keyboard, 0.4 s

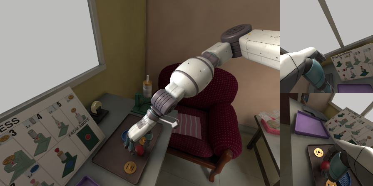R -7 539 377, -1 100 0, -94 0 -34, 30, tips 22 32 153, 34 83 155, 9 83 154. L -277 81 94, 0 100 0, 99 0 -14, 119, tips 22 14 152, 30 -130 154, 6 -130 154. Camera 584, -1 53 85, 100 1 0

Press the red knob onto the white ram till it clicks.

R> d7 r66 w35 x15 thumb 0 -2 1 index 0 1 0
